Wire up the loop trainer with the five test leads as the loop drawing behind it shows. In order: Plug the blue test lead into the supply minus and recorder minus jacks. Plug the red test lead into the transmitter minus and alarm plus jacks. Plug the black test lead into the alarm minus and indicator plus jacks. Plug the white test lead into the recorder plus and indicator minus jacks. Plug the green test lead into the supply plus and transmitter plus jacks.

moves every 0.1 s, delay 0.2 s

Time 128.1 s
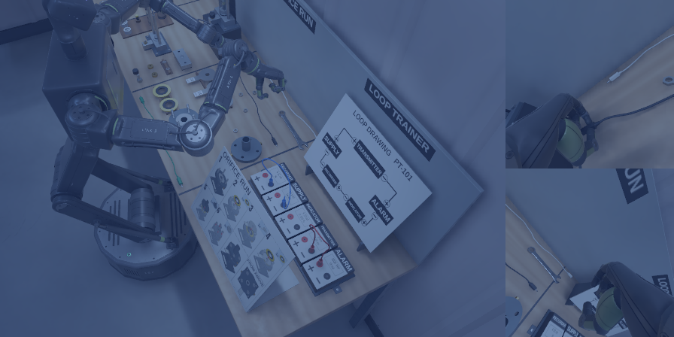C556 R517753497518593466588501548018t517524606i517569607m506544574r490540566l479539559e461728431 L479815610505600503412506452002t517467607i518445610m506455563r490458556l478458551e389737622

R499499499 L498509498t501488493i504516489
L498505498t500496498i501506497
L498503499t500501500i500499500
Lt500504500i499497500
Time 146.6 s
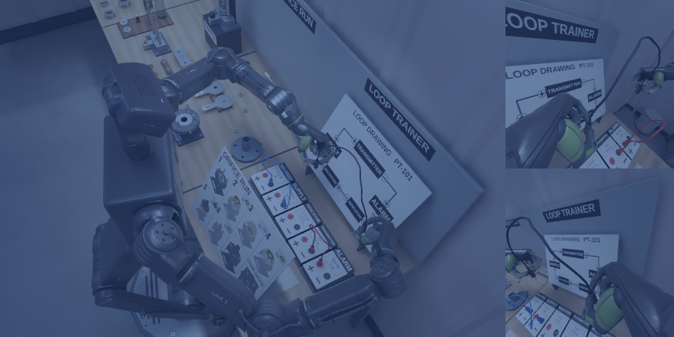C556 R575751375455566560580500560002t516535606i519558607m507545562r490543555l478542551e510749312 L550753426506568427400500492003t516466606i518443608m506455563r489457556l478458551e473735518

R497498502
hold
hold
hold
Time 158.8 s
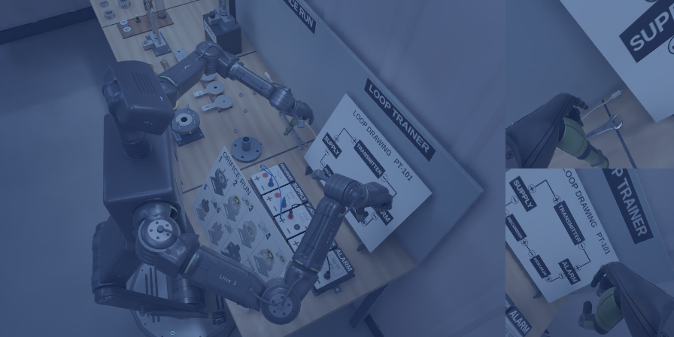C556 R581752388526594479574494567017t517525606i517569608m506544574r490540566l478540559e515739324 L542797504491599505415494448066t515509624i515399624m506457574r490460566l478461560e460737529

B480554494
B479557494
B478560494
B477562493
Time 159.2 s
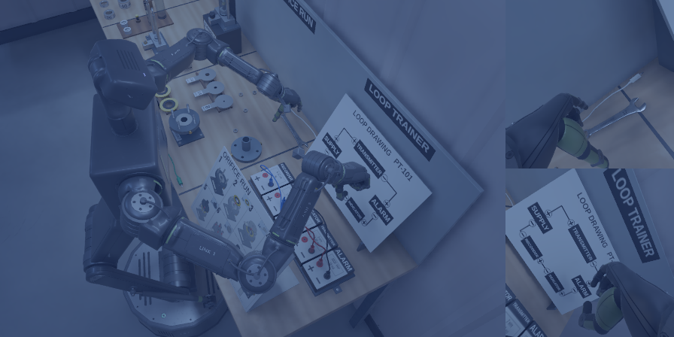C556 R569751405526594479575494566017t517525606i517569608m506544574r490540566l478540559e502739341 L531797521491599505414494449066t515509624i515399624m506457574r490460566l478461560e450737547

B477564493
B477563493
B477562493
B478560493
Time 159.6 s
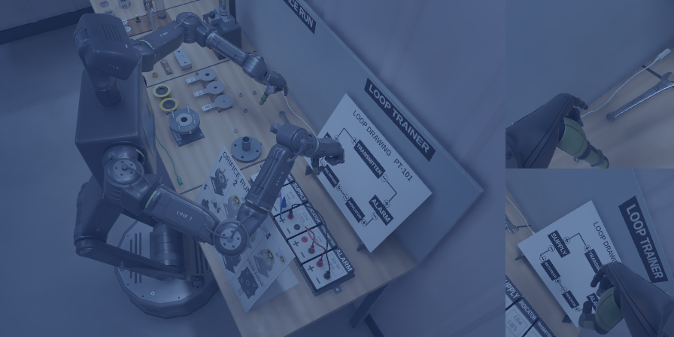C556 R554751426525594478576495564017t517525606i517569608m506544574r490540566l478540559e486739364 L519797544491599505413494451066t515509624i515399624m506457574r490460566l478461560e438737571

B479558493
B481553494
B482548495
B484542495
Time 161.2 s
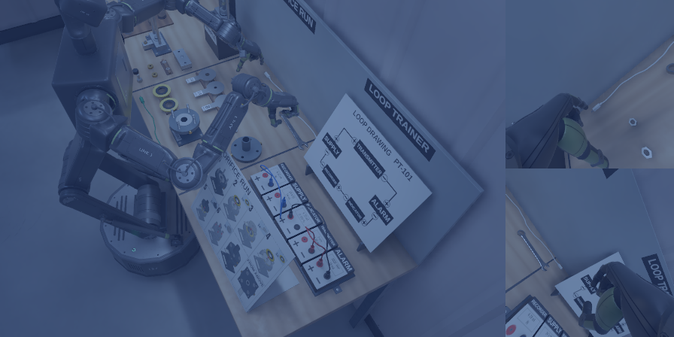C556 R527751468524594477579495561017t517525606i517569608m506544574r490540566l478540559e455739409 L496797587491599505411494455066t515509624i515399624m506457574r490460566l478461560e417737618

hold
hold
L504503502
L511508505
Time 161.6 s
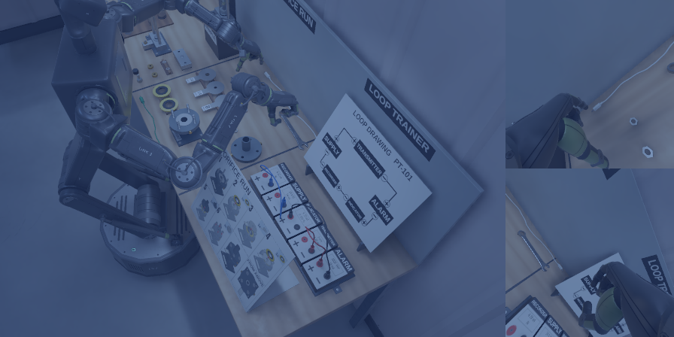C556 R526751469524594477579495561017t517525606i517569608m506544574r490540566l478540559e455739409 L496797587491599505411494454066t515509624i515399624m506457574r490460566l478461560e417737618

L520515508
L526520509
L522523508
L514523505
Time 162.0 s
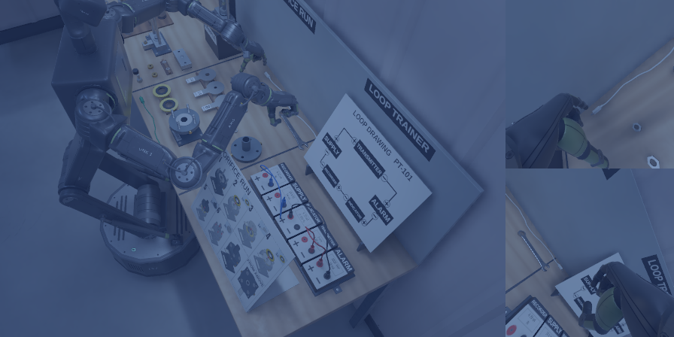C556 R526751469524594477579495561017t517525606i517569608m506544574r490540566l478540559e455739409 L501801589491599505411494454066t515509624i515399624m506457574r490460566l478461560e419739616

L506522503
L501520501
L499517500
L499512499
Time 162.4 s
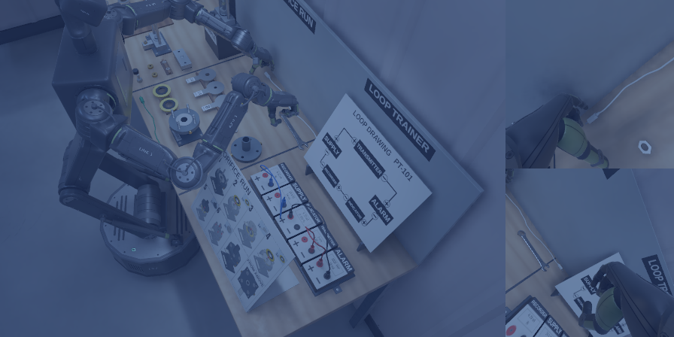C556 R526751469524594477579495561017t517525606i517569608m506544574r490540566l478540559e455739409 L509811592491599505411494454066t515509624i515399624m506457574r490460566l478461560e423744611

L498508498
L497504498
L493501497e500498501
L488499495
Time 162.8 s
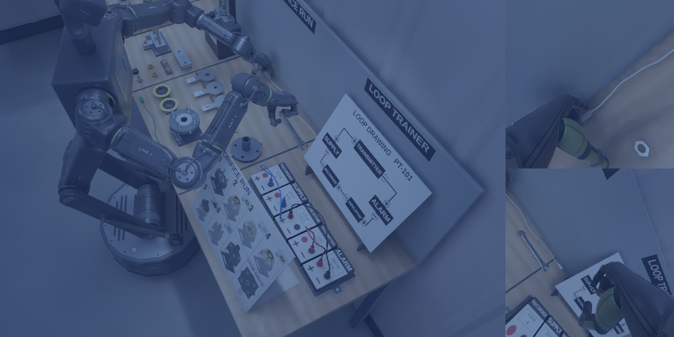C556 R526751468524594477579495561017t517525606i517569608m506544574r490540566l478540559e455739409 L508818592491599505411494454066t515509624i515399624m506457574r490460566l478461560e423747610

L486499494
L485499493
L485499493
L485499493
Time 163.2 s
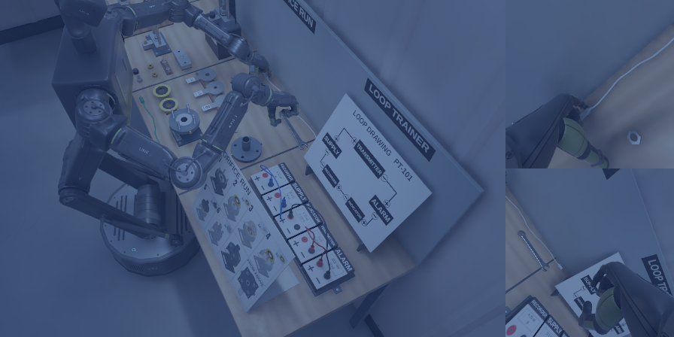C556 R526751468524594477579495561017t517525606i517569608m506544574r490540566l478540559e455739409 L505818590491599505411495454066t515509624i515398624m506457574r490460566l478461560e422746611

L486499493
L486497493t500493500i500507501
L489491495t500488500i500516495
L493484497501500500500t500488499i500515494
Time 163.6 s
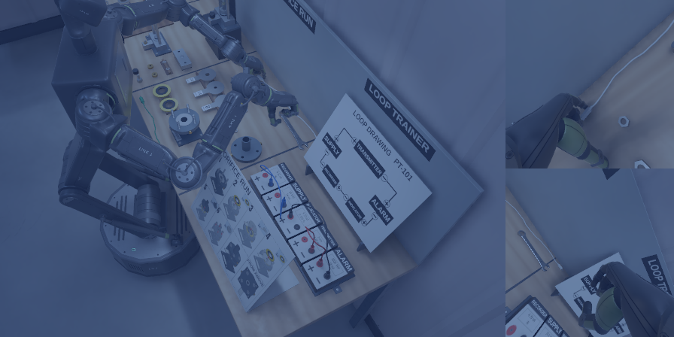C556 R526751469524594477579495561017t517525606i517569608m506544574r490540566l478540559e455739409 L499818587491599506411495454066t515509624i515398624m506457574r490460566l478461560e419747614

L498480500503499501500t500490494i501514484
L501479502505498502500t500489487i501511487
L503483503508498504500t501490484i502510491
L503487505511497505500t501490488i501510497e517492489
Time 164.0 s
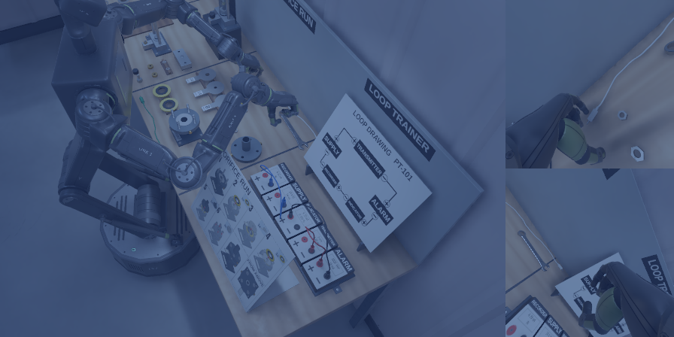C556 R526751469524594477579495561017t517525606i517569608m506544574r490540566l478540559e455739409 L496813586491599507411495454043t515495623i515417617m506457574r490460566l478461560e418745615

L502490506513497505500t501489493i501506499
L502489507513497505500t500497499i500502499
L502490506512497505500t500493498i501508497m500500498r500500498l501500498
L503490506512497505500t500498500i500501500m500499500r500500501l501500500
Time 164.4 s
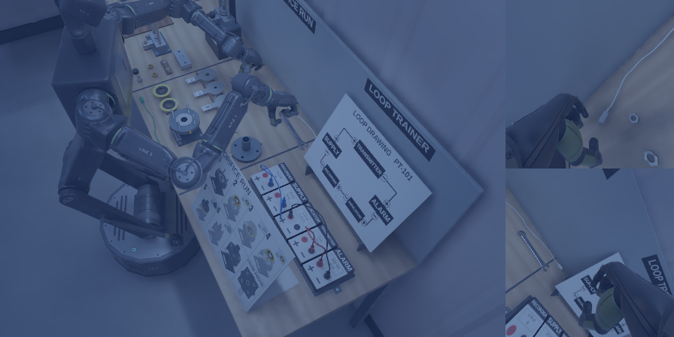C556 R526751469524594477579495561017t517525606i517569608m506544574r490540566l478540559e456740409 L497807589484596521414497450023t516481607i517430608m506457574r490460566l478461560e423742612

L502491506513497506500r500500501
L502490506513496505500t501500500i500499501m500500501r500500501l500500501
L502490506513496505500t501499500i500499501m500500501
L502491507512497505500
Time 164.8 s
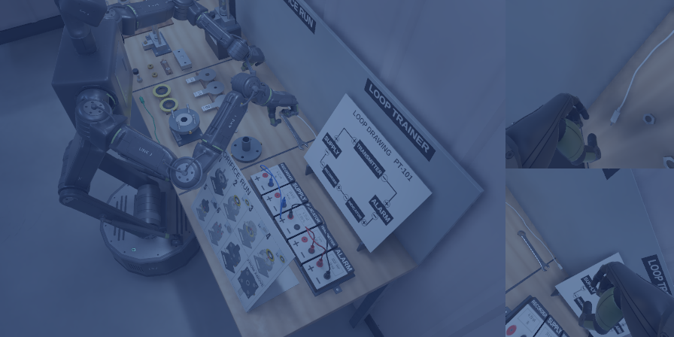C556 R526751469524594477579495561017t517525606i517569608m506544574r490540566l478540559e455739409 L498803593474589537416499445017t516476607i517432607m506456573r490460566l479461559e430740606

L502491507512497505500t500499500
L502492506512497505500
L502493504509498504500
L501495503506499502500
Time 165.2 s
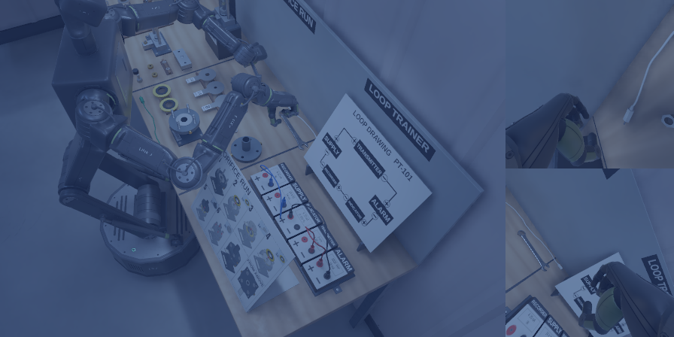C556 R526751468524594477579495561017t517525606i517569608m506544574r490540566l478540559e455739409 L499799596465579551419503441017t517475607i517431608m506456574r490460566l479461560e435739599

L499497502
L498499501501500500500
L499499500
L499499500
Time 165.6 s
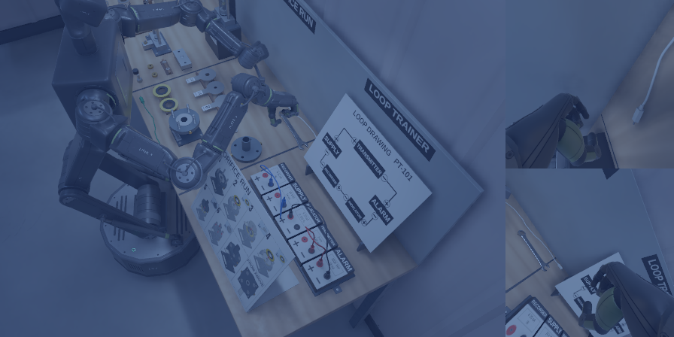C556 R526751468524594477579495561017t517525606i517569608m506544574r490540566l478540559e455739409 L499797598461572558421506439017t517475606i517431608m506456574r490460566l479461560e438739596

hold
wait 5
L500504498500498500500
L501511495501497501500
L503521490501494502500e512512473
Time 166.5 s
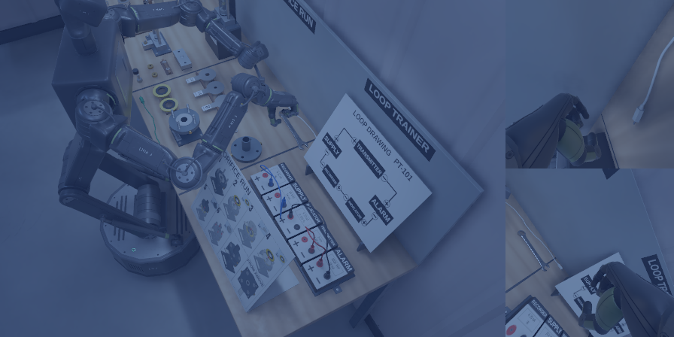C556 R526751468524594477579495561017t517525606i517569608m506544574r490540566l478540559e455739409 L499797598461572558421506440017t517475606i517431608m506456574r490460566l479461560e438739596

L506529486502491502500e514518460
L507535485502491501500e513524453
L505536487502493501500e509524452
L502529492e504521463
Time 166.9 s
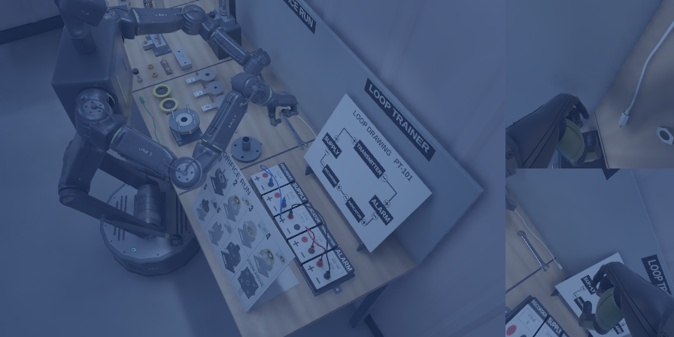C556 R526751469524594477579495561017t517525606i517569608m506544574r490540566l478540559e455739409 L501806594454570555426505433017t517475606i517431608m506456574r490460566l479461560e442745585

L500523496500499500500e500517472
L499517499
L499511500
L499506501
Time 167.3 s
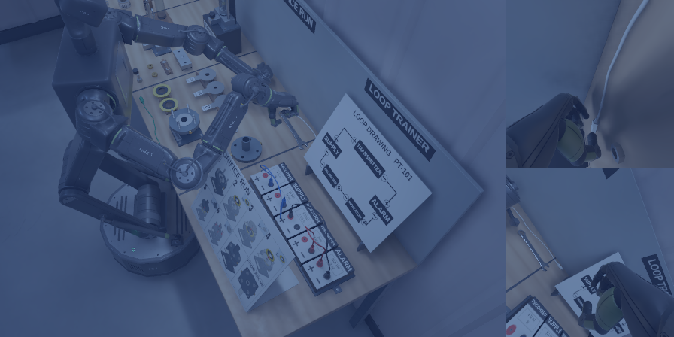C556 R526751468524594477579495561017t517525606i517569608m506544574r490540566l478540559e455739409 L503819590449568553431505428017t517475606i517431608m506456574r490460566l479461560e444753569

L498505501
hold
Lt503501501
hold
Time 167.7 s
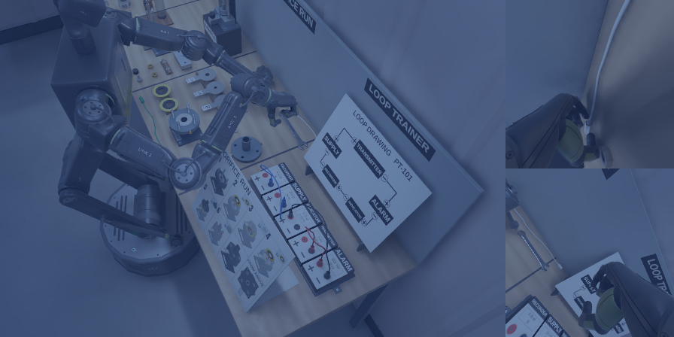C556 R526751468524594477579494561017t517525606i517569608m506544574r490540566l478540559e455739409 L503822590450568553431506428016t515475606i517431608m506456574r490460566l479461560e444755566

Lt504501501
Lt504496501i501505500
Lt503496501
L497506501
Li501505500
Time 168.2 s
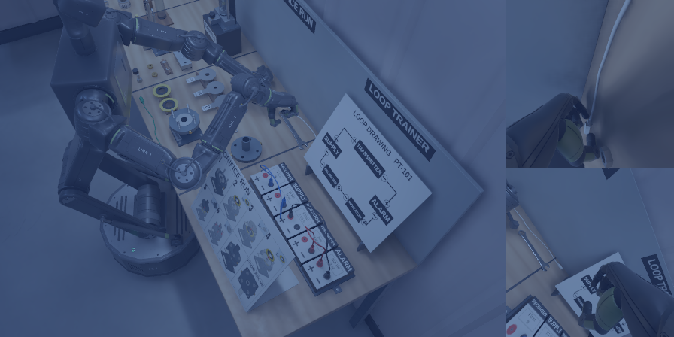C556 R526751468524594477579494561017t517525606i517569608m506544574r490540566l478540559e456739409 L503822590450568553431506428016t515475606i517431608m506456574r490460566l479461560e444755566

Li501505500
Lt503497501
Lt502502500i501506499
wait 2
L496506498499500501500t502498500i500503499
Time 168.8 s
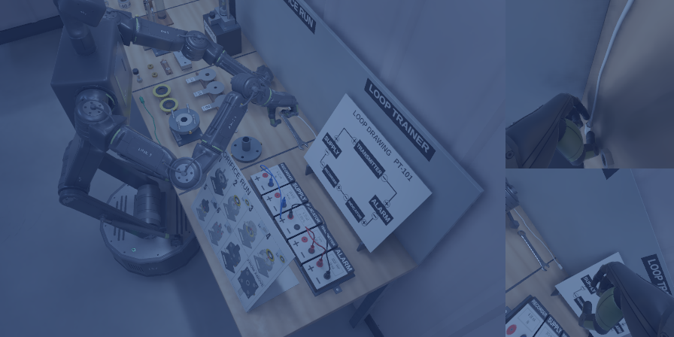C556 R526751468524594477579494561017t517525606i517569608m506544574r490540566l478540559e456739409 L504822590450568553431506428012t515472606i517434608m506456574r490460566l479461560e444755565

Lt503490498i502510496m500500497r500500498l500500498
Lt504483494i503516492r500500497
Lt504483493i503517492m500500497r500500497l501500497
Lt504486494m500500497r500500497
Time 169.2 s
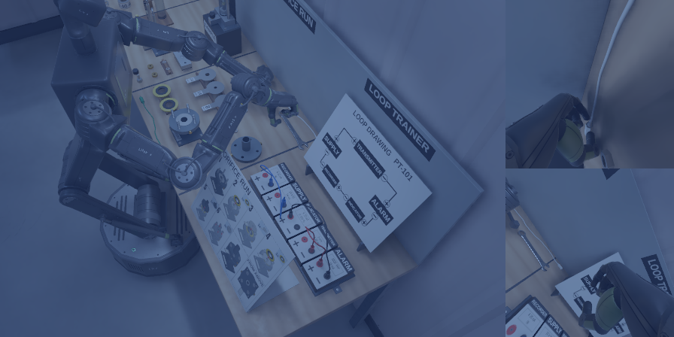C556 R526751468524594477579494561017t517525606i517569608m506544574r490540566l478540559e456739409 L504822591450568553431506427010t515471605i518436607m507456574r490460566l479461559e444755565

Lt504486494i503514494m500500497r500500497l501499497
Lt504485493i503515493m500500497r500500497
Li503516492m500500497r500500497l500500498
Lt503485492m500500497r500500497l500500498
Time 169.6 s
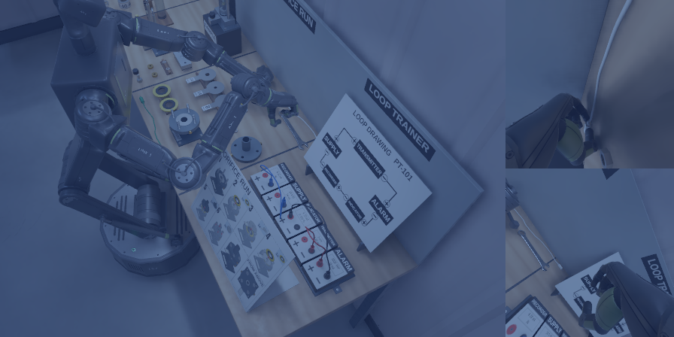C556 R526751468524594477579494561017t517525606i517569608m506544574r490540566l478540559e455739409 L504822590450568553431506428004t516466605i518439606m507456569r490460562l479461556e444756565

hold
L496505500m500500497r500499498l500499498
L497502500
L498499500
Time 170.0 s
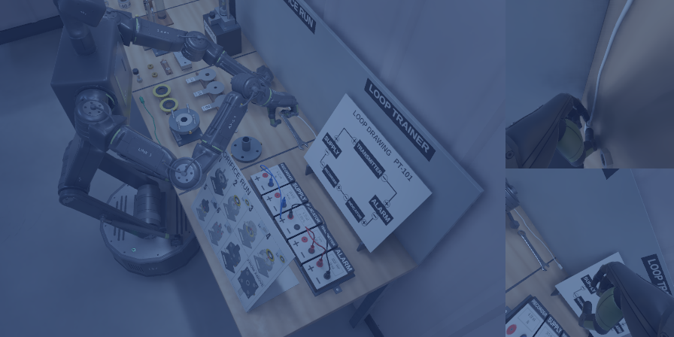C556 R526751468524594477579494561017t517525606i517569608m506544574r490540566l478540559e455739409 L504822590450568553431506428003t515466605i518440606m507456566r490460558l479460553e444755565

L498496501500500500500i503516491m500499498r499499499l500499499
L498494501
L498493500t503486491i502514492r500499499l500499499
L498494500t502490494i501510495r500499499l500499499
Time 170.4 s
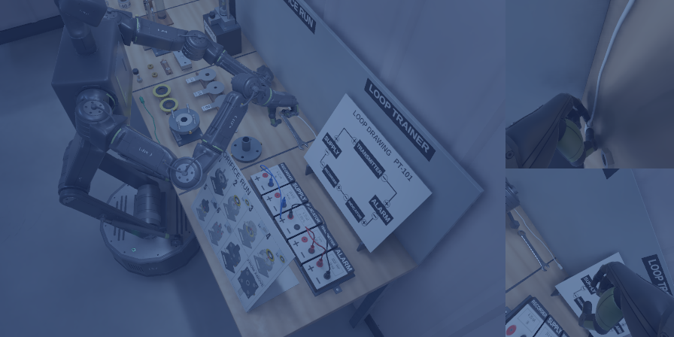C556 R527752468524594477579495561017t517525606i517569608m506544574r490540566l478540559e455739409 L504822590450568553431506428003t516466606i519440607m507456563r490459557l479459552e444755566

L498493499t501494496i499506497
L499492499r500499499
L500490498499500499500r500499499
L500488497498501498500
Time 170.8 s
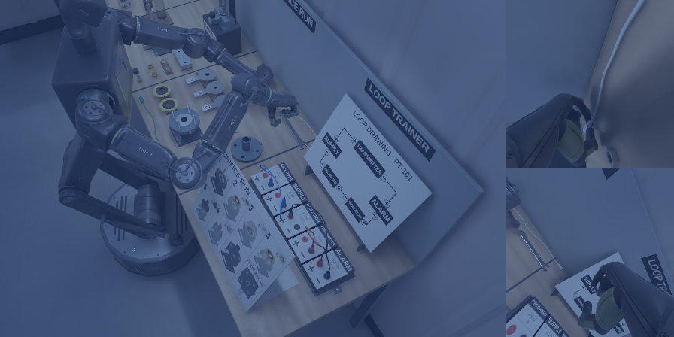C556 R526751468524594477579494561017t517525606i517569608m506544574r490540566l478540559e455739409 L504819590450568553431506428003t517466606i520442606m507455562r490458556l478458551e445754568

L500484495497502496500
L501480493496503495500
L503476492494504493500
L503474490492505491500e498482524
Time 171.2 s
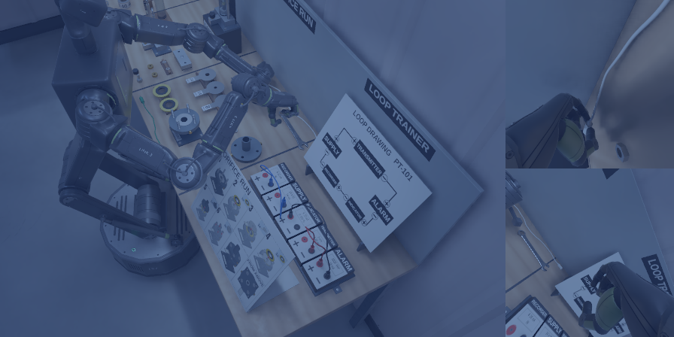C556 R526751468524594477579495561017t517525606i517569608m506544574r490540566l478540559e455739409 L505815588453571552430506429003t518466606i519441606m507455562r490457555l478458551e445751573

L505471487490506490500
L506470485490506489500
L508468483489507488500r499499500
L509466481489507487500
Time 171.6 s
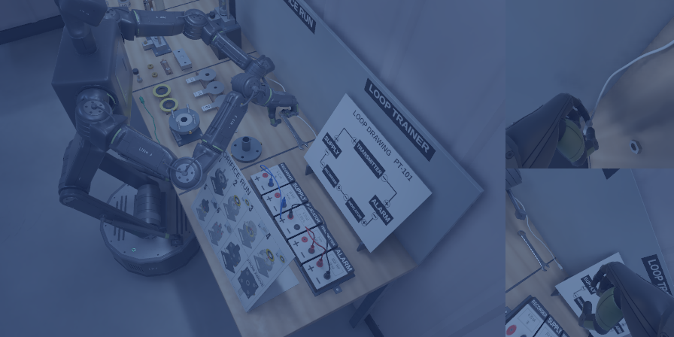C556 R526751468524594477579495561017t517525606i517569608m506544574r490540566l478540559e455739409 L507804583467582547426508433003t518466606i519441606m507455562r490457555l478458551e443743584

L510464480489507487500
L511464478488507488500t500494496e497485511
L512463477488507487500
L513464476489507487500
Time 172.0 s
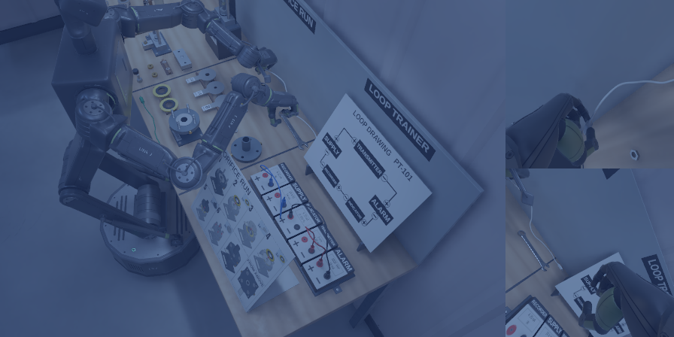C556 R526751468524594477579495561017t517525606i517569608m506544574r490540566l478540559e455739409 L512791575488593535421513440003t518466606i519441606m507455562r489457555l478458551e440738592

L513465474489508487500
L514466474488508487500
L515465473488507487500
L515466472489507487500e502492498
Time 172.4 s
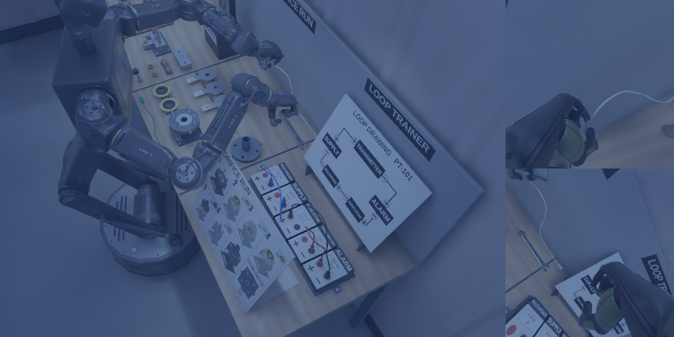C556 R526751468524594477579495561017t517525606i517569608m506544574r490540566l478540559e456740409 L519776563510598519418519447003t517466606i519441607m507455562r489457555l478458551e439733595

L515467471489508487500
L515468471488508487500
L516468470488507487500
L517469471489507487500
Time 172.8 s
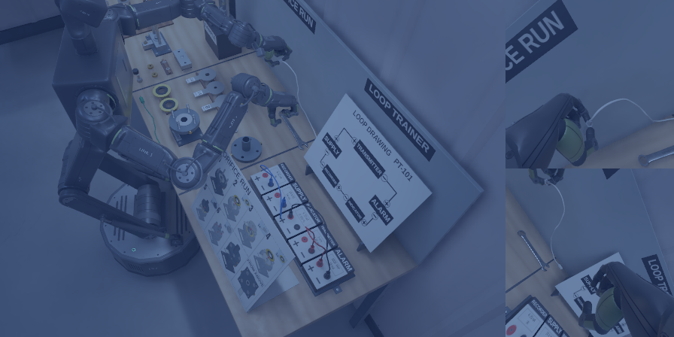C556 R526751468524594477579495561017t517525606i517569608m506544574r490540566l478540559e456740409 L527761551530595501416527452003t517466606i519441607m507455562r489457555l478458551e440730595

L517469470489507488500
L516468471490506489500t500493496i501507497
L515467471491506490500t500494496i501506497e509494483
L515466473493505491500e509490482
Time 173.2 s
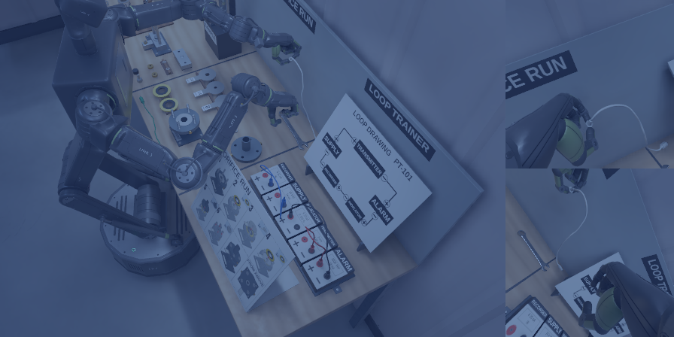C556 R526751468524594477579495561017t517525606i517569608m506544574r490540566l478540559e456740409 L536748537546587481417535456003t517466606i519441607m507455562r489457555l478458551e442730591

L514466474494503493500
L511467475495502496500t500495497
L508466478496502498500
L505467481497501501500
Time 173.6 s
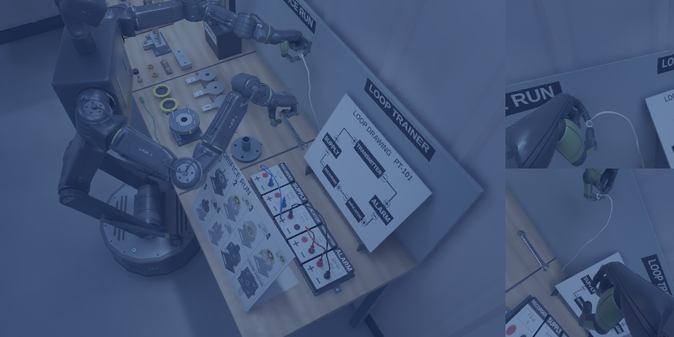C556 R526752468524594477579495561017t517525606i517569608m506544574r490540566l478540559e455740409 L544733524555578469419540458003t517466606i519441607m507455562r489457555l478458551e446726583

L500468484497500504500
L496469486497500506500
L492471489496500508500e501476483
L489473490495500509500
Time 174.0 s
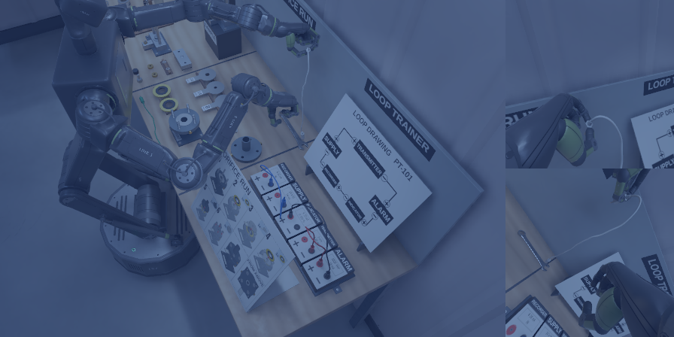C556 R526751468524594477579495561017t517525606i517569608m506544574r490540566l478540559e455739409 L547719515553577463417537457003t516466606i519441607m507455562r489457555l478458551e449719573

L486476492496500508500
L483481494496500508500
L481484496496500507500
L481486497497500506500
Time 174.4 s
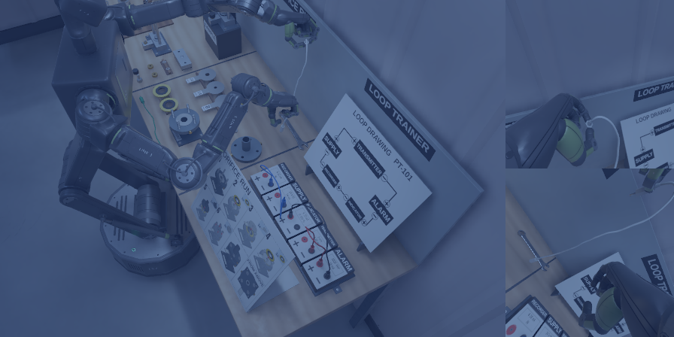C556 R526751468524594477579494561017t517525606i517569608m506544574r490540566l478540559e455739409 L543708510543580458414524456003t516466606i519441607m507455562r489457555l478458551e450709567

L481488497498500504500
L482491497499500502500
L484495498
L485497499
